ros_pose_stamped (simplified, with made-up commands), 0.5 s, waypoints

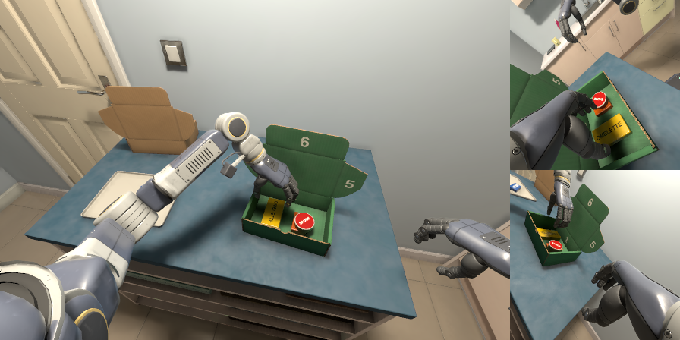R 380 -298 1027, 18 10 -98, 87 45 21, 49, tips 15 15 124, 21 79 125, 4 79 126, -12 79 122, -28 81 109. L 498 47 968, 0 0 -100, 9 100 0, 73, tips 15 -3 125, 21 -90 125, 4 -91 125, -13 -91 122, -28 -93 108. Base. Head 12 45. Camera 113 16 1464, 69 15 -71, 21 -98 0
right_pose: {position: {x: 0.3799, y: -0.2979, z: 1.0267}, orientation: {x: 0.516, y: 0.850, z: 0.090, w: 0.052}}
right_gripper: {position: 0.0485}
right_thumb: {thumb_x: 0.0152, thumb_y: 0.0152, thumb_z: 0.1245}
right_index: {index_x: 0.0214, index_y: 0.0787, index_z: 0.1252}
right_middle: {middle_x: 0.0042, middle_y: 0.0788, middle_z: 0.1256}
right_ring: {ring_x: -0.0120, ring_y: 0.0789, ring_z: 0.1220}
right_little: {little_x: -0.0278, little_y: 0.0811, little_z: 0.1092}
left_pose: {position: {x: 0.4975, y: 0.0467, z: 0.9683}, orientation: {x: 0.044, y: 0.999, z: 0.001, w: 0.002}}
left_gripper: {position: 0.0728}
left_thumb: {thumb_x: 0.0151, thumb_y: -0.0029, thumb_z: 0.1246}
left_index: {index_x: 0.0210, index_y: -0.0904, index_z: 0.1254}
left_middle: {middle_x: 0.0037, middle_y: -0.0909, middle_z: 0.1255}
left_ring: {ring_x: -0.0126, ring_y: -0.0908, ring_z: 0.1217}
left_little: {little_x: -0.0278, little_y: -0.0931, little_z: 0.1078}
base: {forward: 0.0000, left: 0.0000, turn_left: 0.000}
head: {pan: 0.211, tilt: 0.783}

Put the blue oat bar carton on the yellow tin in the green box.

right_pose: {position: {x: 0.3798, y: -0.2972, z: 1.0270}, orientation: {x: 0.516, y: 0.850, z: 0.090, w: 0.052}}
right_gripper: {position: 0.0478}
right_thumb: {thumb_x: 0.0154, thumb_y: 0.0152, thumb_z: 0.1244}
right_middle: {middle_x: 0.0042, middle_y: 0.0791, middle_z: 0.1252}
right_ring: {ring_x: -0.0120, ring_y: 0.0796, ring_z: 0.1215}
right_little: {little_x: -0.0279, little_y: 0.0812, little_z: 0.1092}
left_pose: {position: {x: 0.5076, y: 0.2457, z: 0.9683}, orientation: {x: -0.212, y: 0.977, z: 0.000, w: 0.002}}
left_gripper: {position: 0.0730}
left_thumb: {thumb_x: 0.0151, thumb_y: -0.0026, thumb_z: 0.1246}
left_index: {index_x: 0.0209, index_y: -0.0900, index_z: 0.1253}
left_middle: {middle_x: 0.0037, middle_y: -0.0907, middle_z: 0.1255}
left_ring: {ring_x: -0.0126, ring_y: -0.0910, ring_z: 0.1217}
left_little: {little_x: -0.0279, little_y: -0.0932, little_z: 0.1079}
